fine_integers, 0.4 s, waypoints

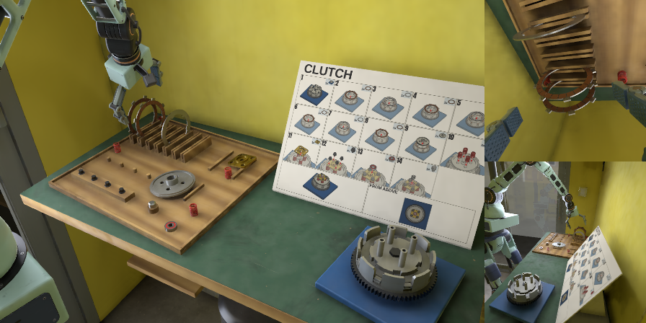R 565 388 133, 31 39 -87, -92 -13 -38, 134. Base. Camera 8 -545 610, 59 60 -54, 69 -72 -6
56500,38754,13298,-20399,16526,76,13424,0,0,0

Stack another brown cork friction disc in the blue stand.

58965,38941,6707,-20400,16518,77,13422,-11,7,-4
